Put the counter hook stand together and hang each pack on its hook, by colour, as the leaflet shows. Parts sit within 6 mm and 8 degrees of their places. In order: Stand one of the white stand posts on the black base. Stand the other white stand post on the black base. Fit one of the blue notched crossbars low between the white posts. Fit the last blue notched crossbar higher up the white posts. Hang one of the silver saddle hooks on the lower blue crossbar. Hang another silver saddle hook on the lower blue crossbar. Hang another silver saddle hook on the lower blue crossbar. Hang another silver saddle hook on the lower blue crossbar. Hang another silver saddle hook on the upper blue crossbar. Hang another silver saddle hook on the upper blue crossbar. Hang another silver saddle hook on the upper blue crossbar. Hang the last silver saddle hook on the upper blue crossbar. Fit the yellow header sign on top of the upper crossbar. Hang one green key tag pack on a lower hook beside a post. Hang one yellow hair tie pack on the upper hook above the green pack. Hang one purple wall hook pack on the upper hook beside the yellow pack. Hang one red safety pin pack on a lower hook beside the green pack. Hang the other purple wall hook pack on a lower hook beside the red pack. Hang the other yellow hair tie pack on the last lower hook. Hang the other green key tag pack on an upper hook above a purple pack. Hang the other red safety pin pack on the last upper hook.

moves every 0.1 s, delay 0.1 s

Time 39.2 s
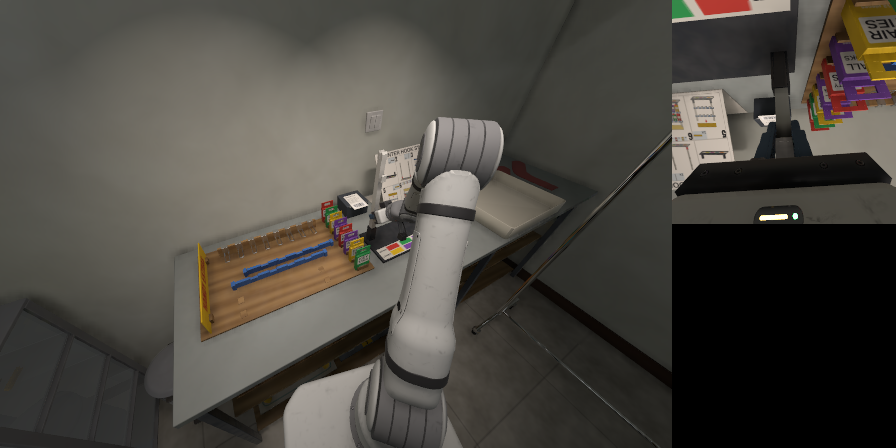C541 R535642429464565566412499452020e542533331 E486541

R500499500
hold
hold
hold
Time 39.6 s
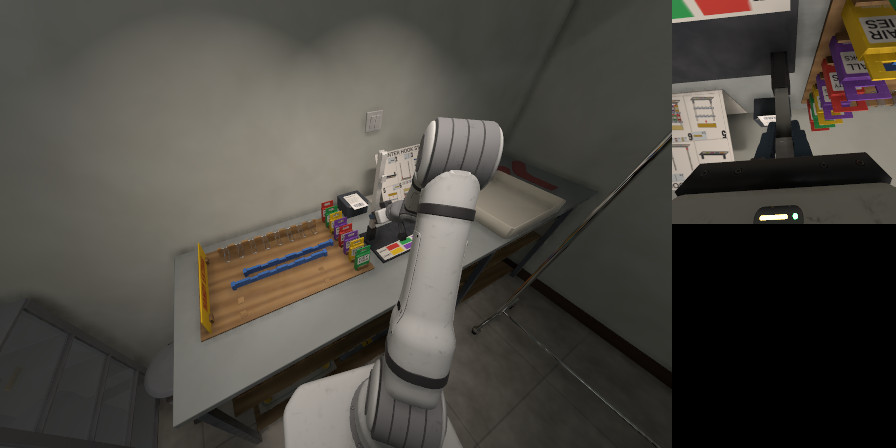C541 R535642429463565566412499452020e542533331 E486541

R500500500500500500516
hold
hold
hold
R500499499
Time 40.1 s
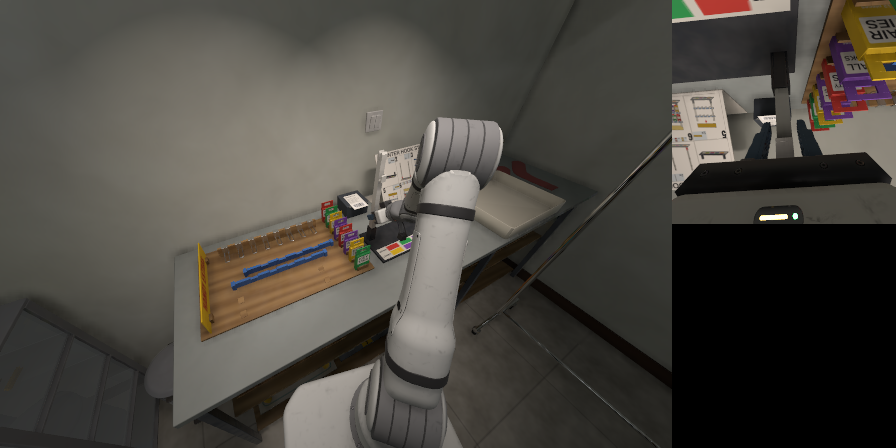C541 R535642429464565566412499452036e541533331 E486541

R503495494
R506490488
R507484481500498499500
R506480475500495497497
